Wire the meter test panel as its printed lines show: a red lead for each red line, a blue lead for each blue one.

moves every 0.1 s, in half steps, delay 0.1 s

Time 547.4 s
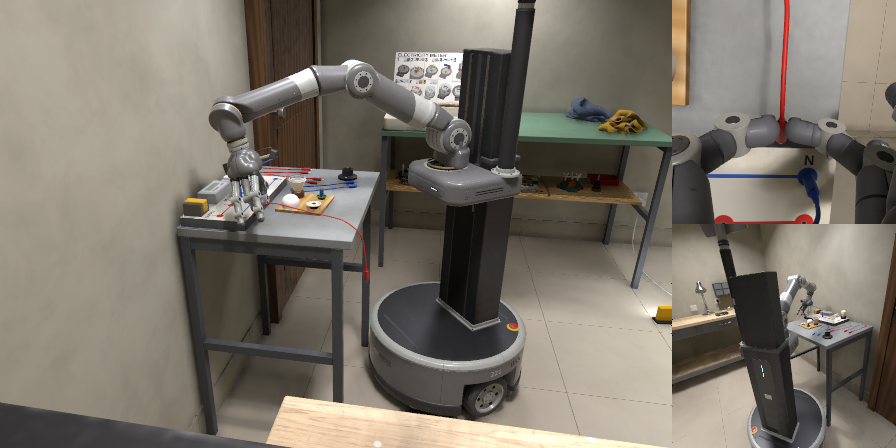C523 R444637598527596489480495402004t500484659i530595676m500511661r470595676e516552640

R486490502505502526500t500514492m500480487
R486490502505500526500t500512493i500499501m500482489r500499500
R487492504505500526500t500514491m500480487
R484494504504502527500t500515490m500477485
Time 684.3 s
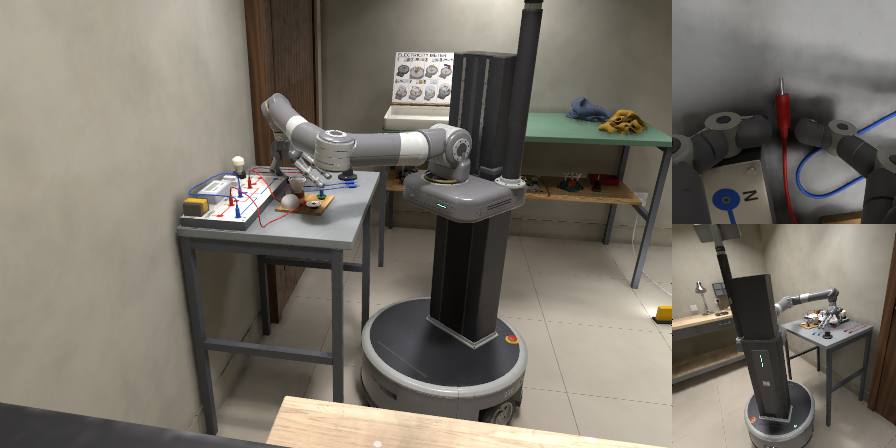C523 R461649690515597516592492462018t500478658i530624657m500519660r470623659e498595593

Rt500505500m500495500r500502498
hold
Rt500505500m500495500
Rt500504500m500495500
Rt500503500m500495500
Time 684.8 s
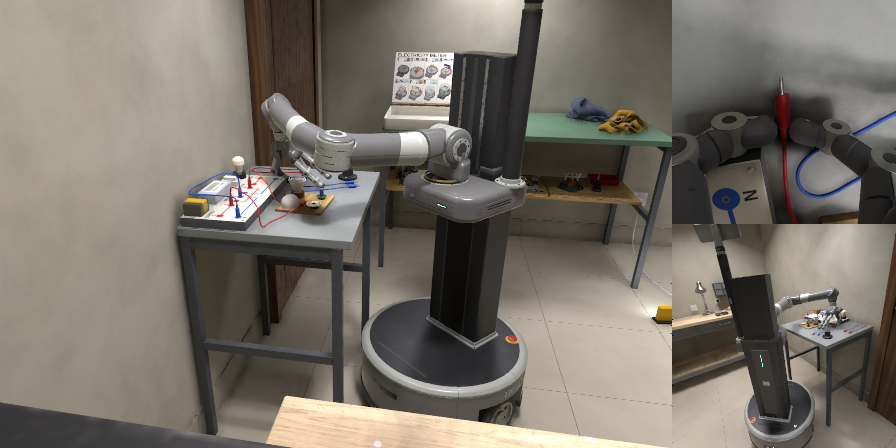C523 R461649690515597516592492462008t500483658i530624657m500514660r470622659e498595593

Rt500501500m500499500
Rt500501499i500499501m500497498r500502498
Rt500502498i500494505m500495497r500499501
Ri500493506r500497502
Rt500503498i500492506m500495498r500497503
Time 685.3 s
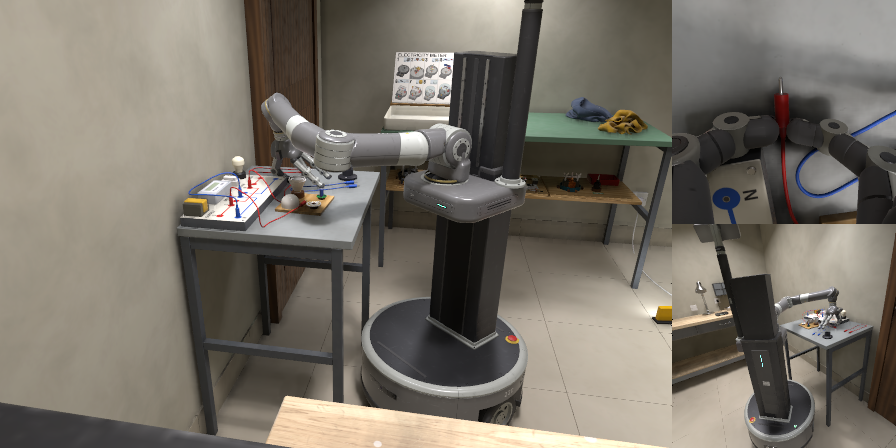C523 R461649690515597516592492462005t500484658i530623658m500512660r470621660e498595593

Ri500492506r500497502
Ri500492506m500495498r500494504
Rt500504498i500493505m500494497r500493505
Ri500492505m500493497r500492505
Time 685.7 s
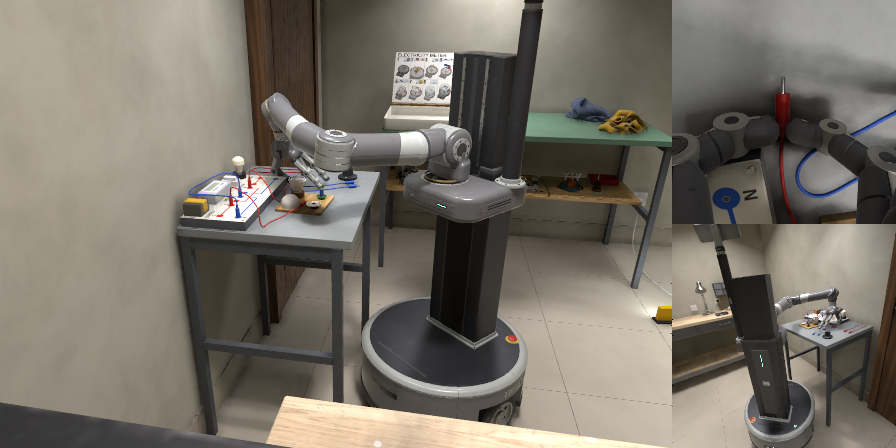C523 R461649690515597516592492462005t500484658i530613666m500512660r470616664e498595593

Rt500505497i500492505m500492496r500492505
Rt500504498i500497502m500493497r500495504
Rt500500499i500507495m500499498r500503498
Rt500496500i500516489m500506500r500510493
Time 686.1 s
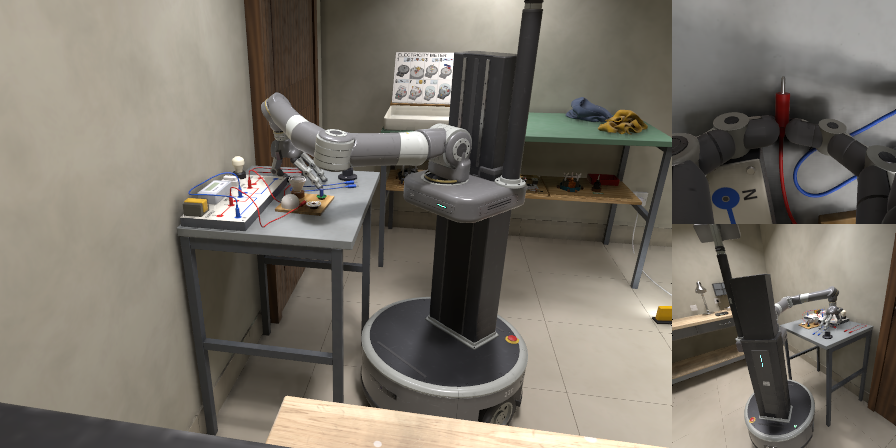C523 R461649690516597516592491463005t500484658i530605672m500511660r470613666e497594593

Rt500495500i500516489m500508500r500512491
Ri500512490m500508501r500509492
hold
Rm500501500r500502498
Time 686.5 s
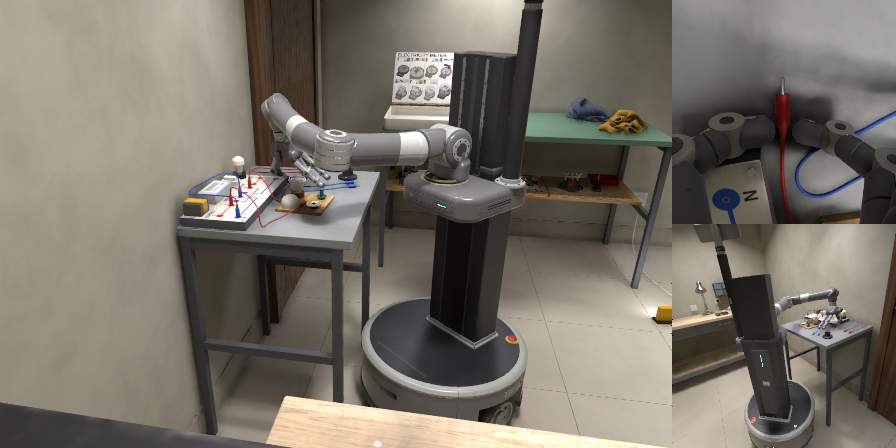C523 R461649690516597516592491462015t500480658i530621660m500518660r470623658e497595593

Rr500505495
Rr500505496
hold
Rr500502498
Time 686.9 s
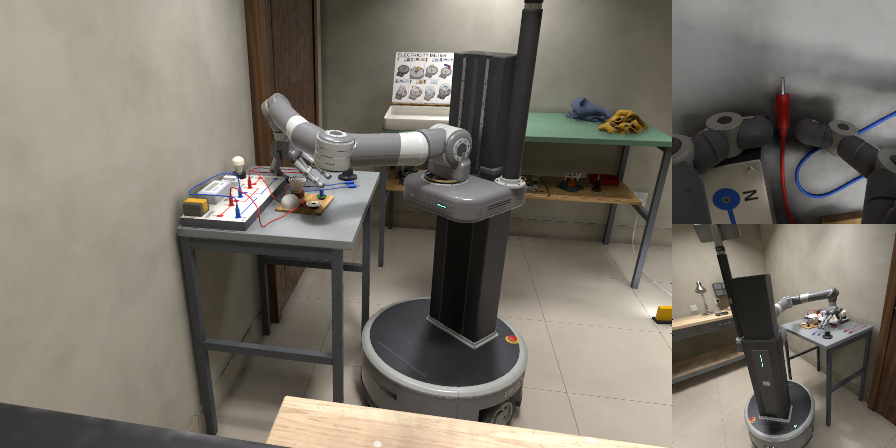C523 R461649690515597516592492462018t500479658i530624657m500519660r470624658e498595593

hold
hold
R500496500t500505500m500495500
R500494503
Rm500495500
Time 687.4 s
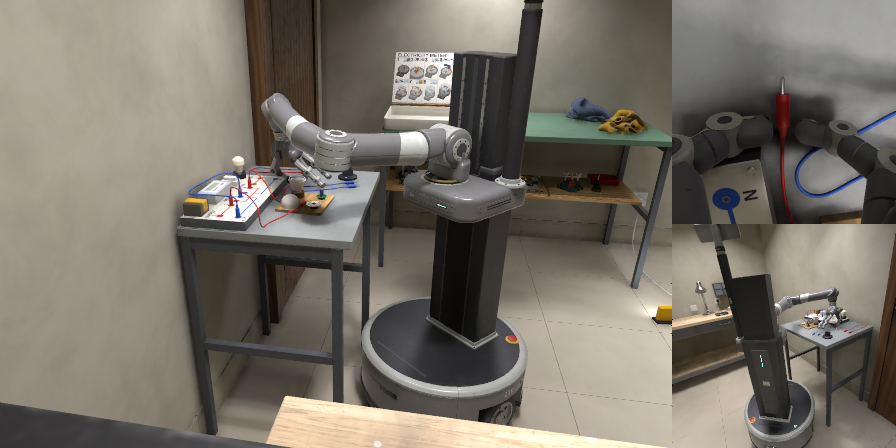C523 R461649690515597516592492462016t500479658i530624657m500518660r470625657e498595593

Rt500504500m500495500
Rm500495500
Rt500503500m500495500
Rt500499500m500499500
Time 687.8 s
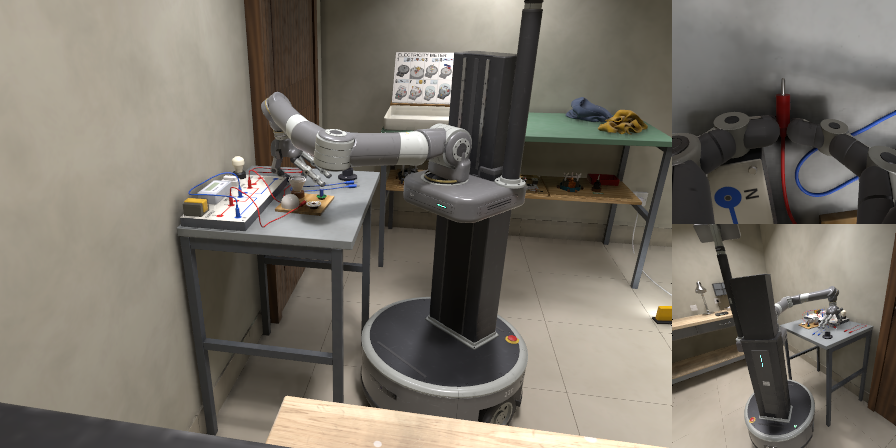C523 R461648691515597516592492462005t500484658i530624657m500512660r470625657e497594593

Rt500501498i500500501m500497497r500498501
Rt500503497i500497503m500494495r500493506
Rt500505497i500493506m500492495r500493506
Ri500493506r500492506
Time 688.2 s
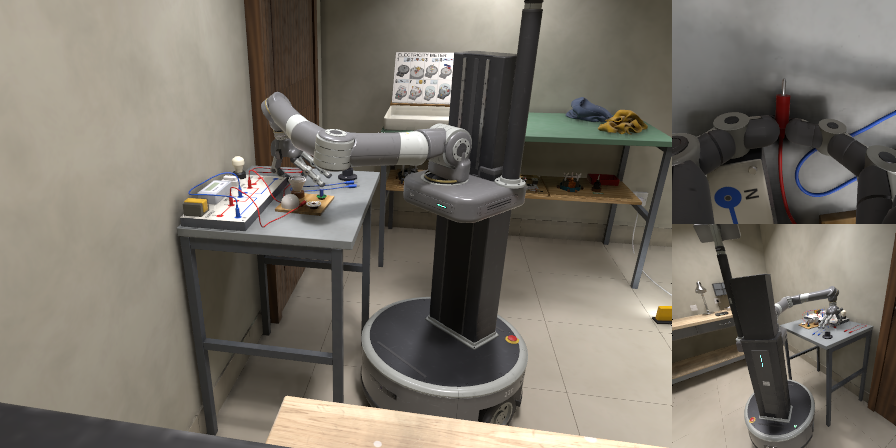C523 R461649691515597516592492462004t500484658i530623658m500511659r470621660e497594593

Rt500506497i500492506r500492506
Ri500492506r500492506
Ri500492506r500492505
R501498499t500507496i500492505m500490495r500492505
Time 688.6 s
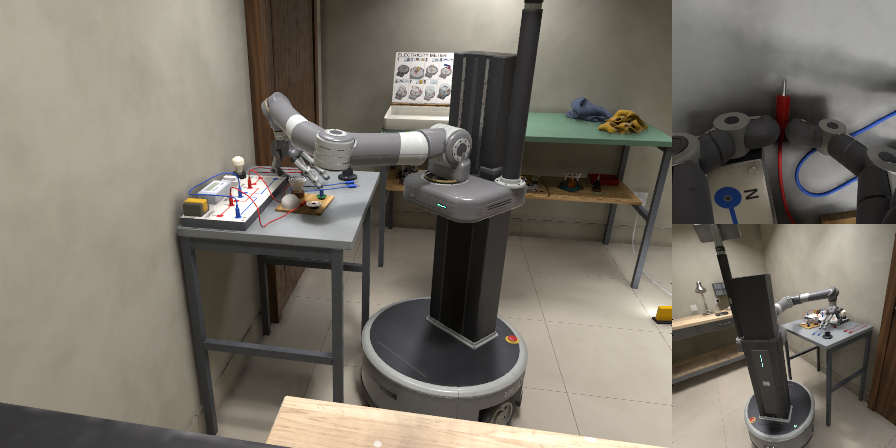C523 R461649691515597516592492462004t500484658i530614665m500511659r470612667e497594593

R501490499499498499500t500509495i500492505m500486493r500492505
R500482500499494499500t500510494i500492505m500486492r500492505
R500466497496484496500i500492505m500485492r500493504
R502452493493472493500i500493504
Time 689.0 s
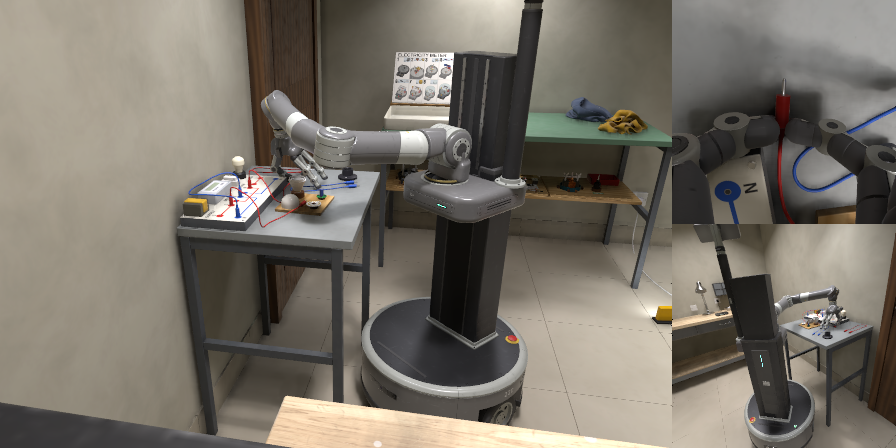C523 R461647690516597516593491464004t500484658i530605671m500511660r470603673e498592593

R504446493489458488500
R504452490485446484500
R505466487482440484500i500498501m500485491r500498501e514430514
R505482487481436485500
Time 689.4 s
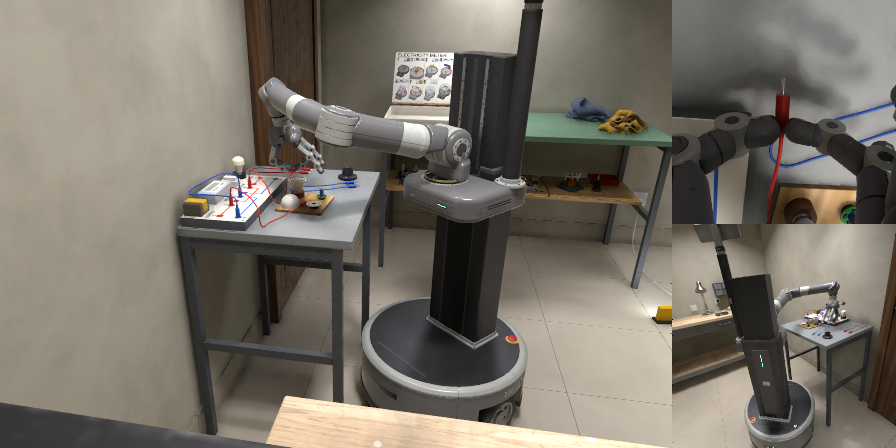C523 R462636689519597513598481496004t500484658i530598675m500511660r470599675e500576595

R505494487479434484500
R506498486478434485500
R505498487476436487500
R505498487476436487500
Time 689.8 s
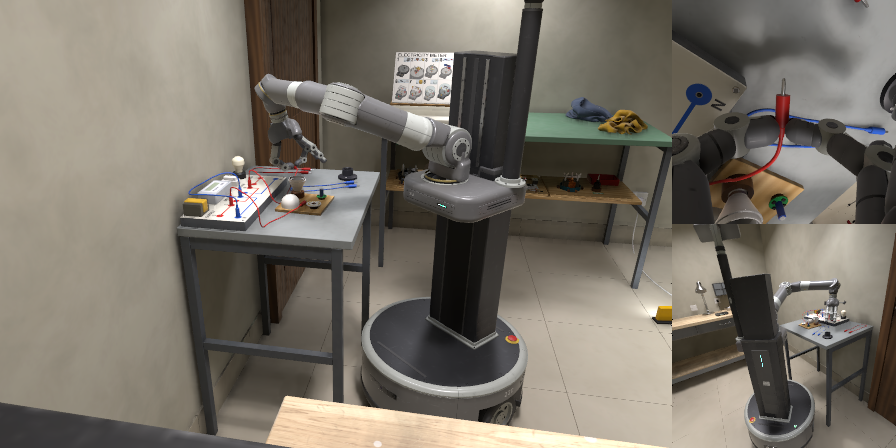C523 R463633685526596508580474554004t500484658i530597676m500511660r470597676e504559601

R505500487475436488500
R505500485475438491500e513462526
R505504487476444492500
R504510490482454492500
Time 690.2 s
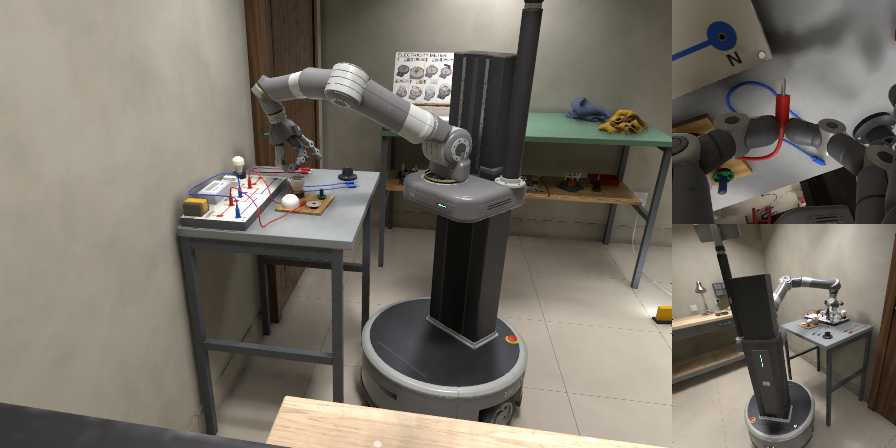C523 R464633682530595504547481586004t500484658i530597676m500511660r470597676e507552605

R503520494486468494500
R502528496489480497500
R500526500496490498500
R500518500
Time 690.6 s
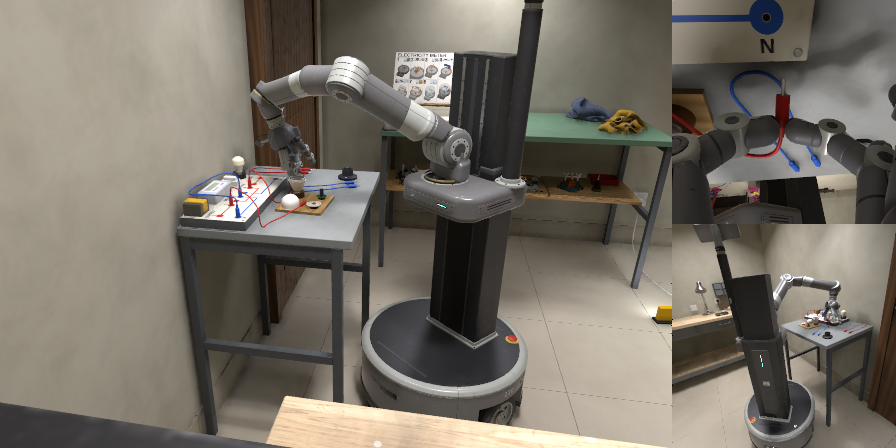C523 R465638681534594501521491597004t500484658i530597676m500511660r470597676e507550609

R500510497
hold
hold
hold
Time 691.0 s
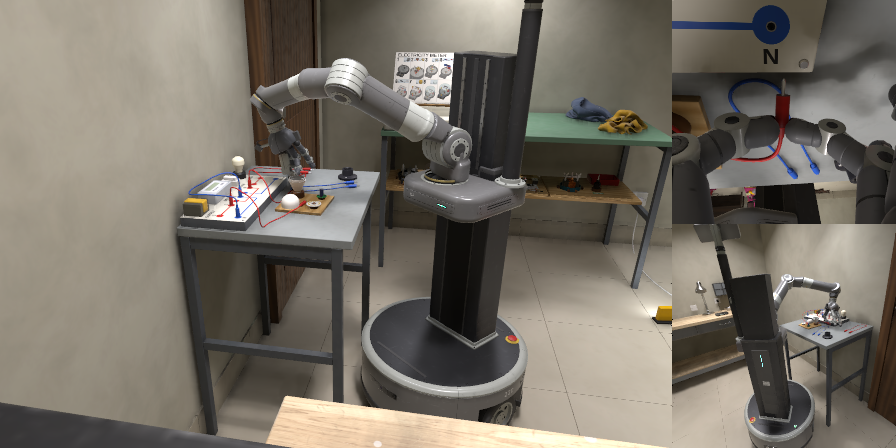C523 R465640681534594502520491598004t500484658i530597676m500511660r470597676e507551609

R497498503499500501500
R494498506
R489498505
R484498504
R483490502
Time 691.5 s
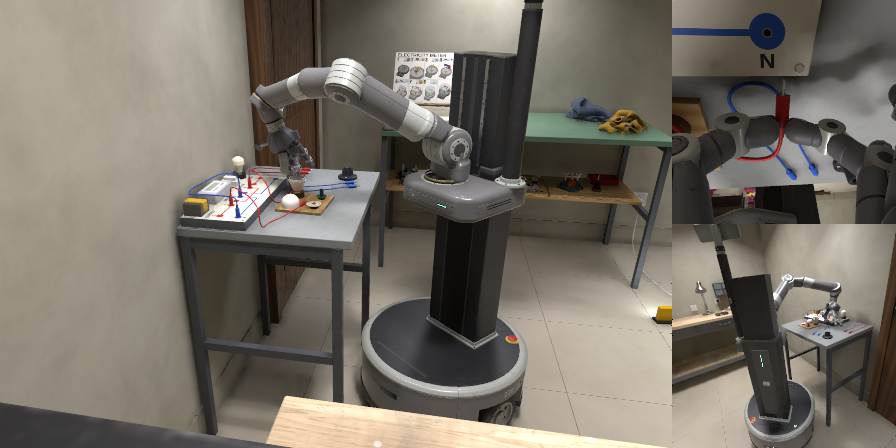C523 R464640682533594501520492598004t500484658i530597676m500511660r470597676e506551611

R483482502
R480480502
R476484504
R473488504
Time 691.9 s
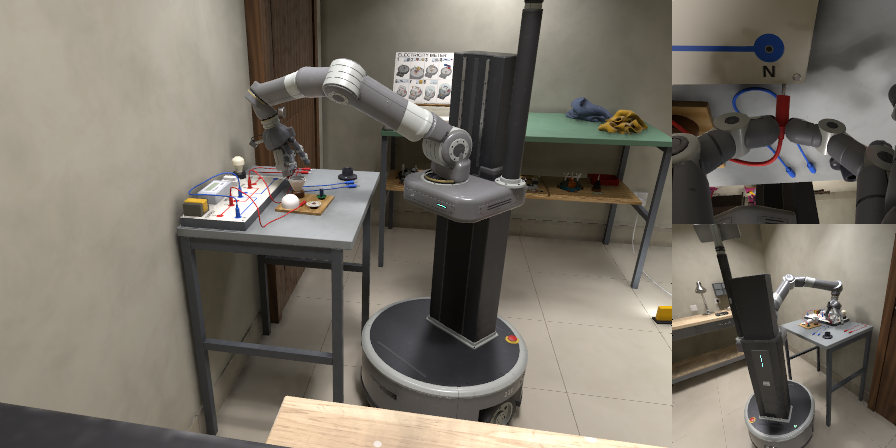C523 R460637682533594501520491598004t500484658i530597676m500511660r470597676e505551613

R473492504
R477496505
R483500505
R490500501
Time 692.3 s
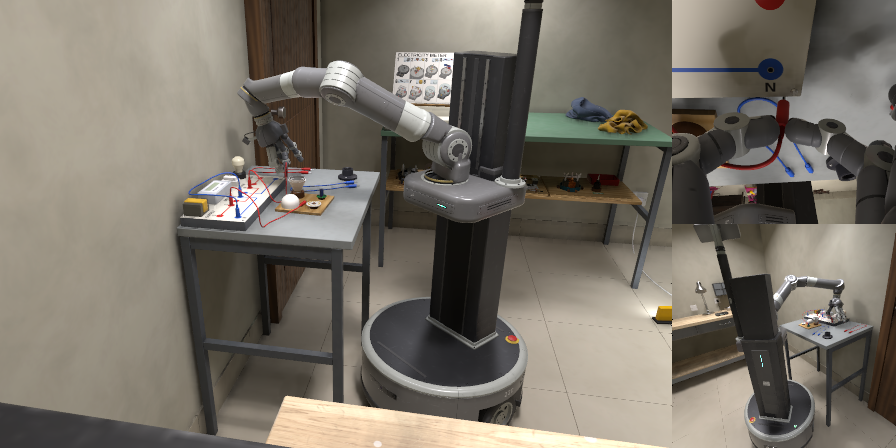C523 R454635683534594501520491598004t500484658i530597676m500511660r470597676e503553617

hold
hold
R503496500t500512493m500483490
R504490499t500515491m500479487
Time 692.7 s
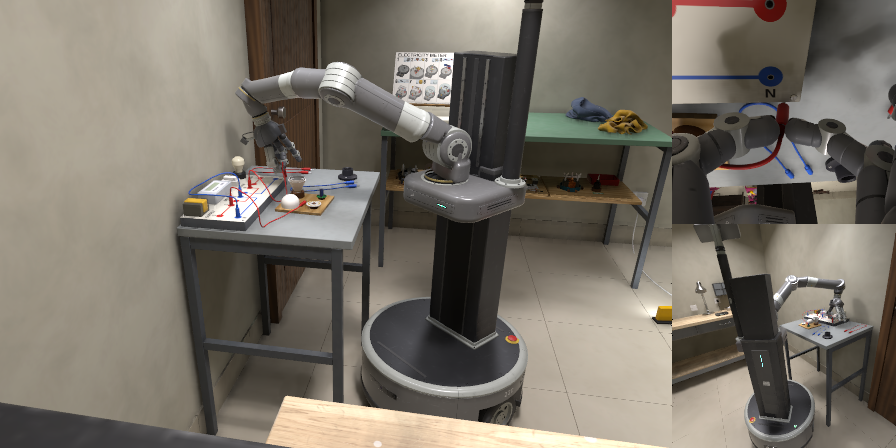C523 R453635683533594501520492598004t500484658i530597676m500511660r470597676e502554617

R504484499m500479486
R503480500t500515490m500478485r500499500
R500464500m500477485
R497446497
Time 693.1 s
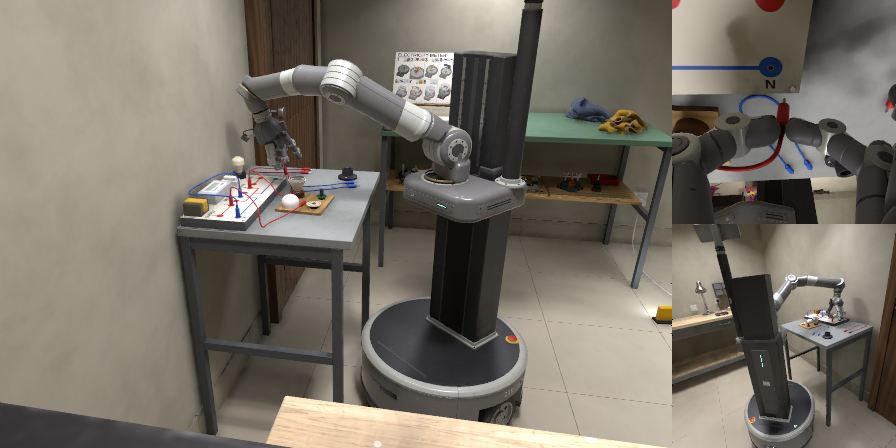C523 R453632683533594501520491598004t500484659i530597676m500511661r470597676e503552617

R488428487500504503500r500499500
R474418475500512503500e508484512
R459414459501518504500e500494514
R445422445500524506500
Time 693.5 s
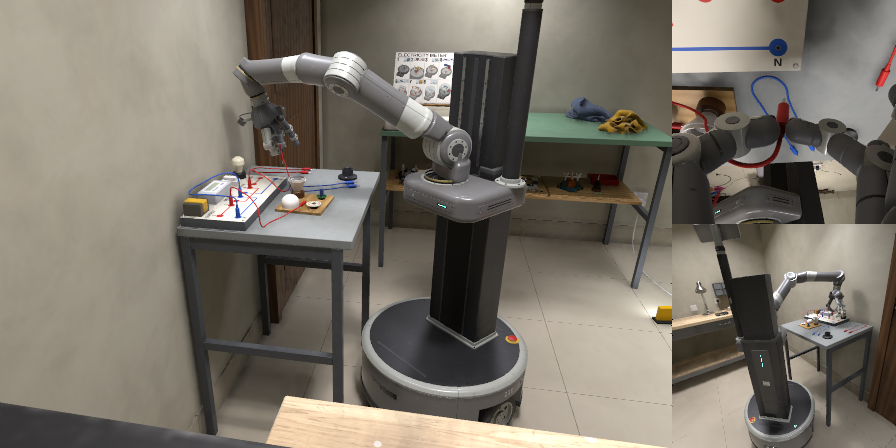C523 R450616680531595500524492597004t500484659i530597676m500511661r470595676e506547619

R437436428498530507500
R434452416500534508500
R437474408500534508500
R442488401497534508500
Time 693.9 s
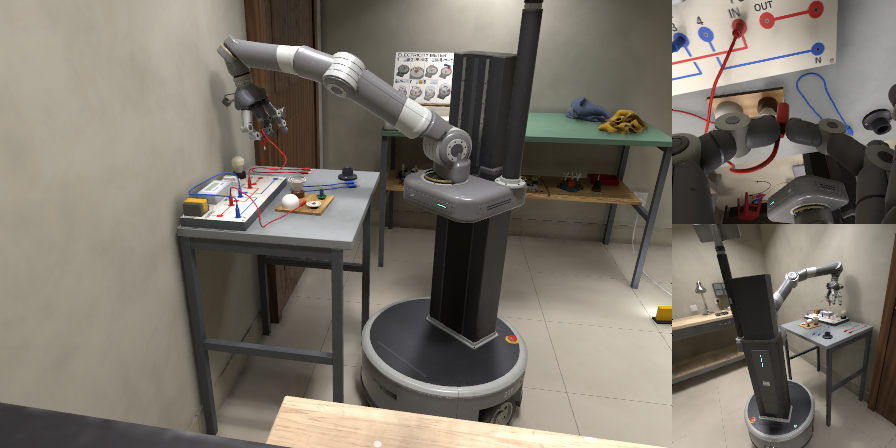C523 R435601663524597495548493587004t500484659i530597676m500511661r470595676e504550621

R449500397496536507500
R455510397496536507500
R464524404497530506500e491534450
R474538417497524506500e493536443
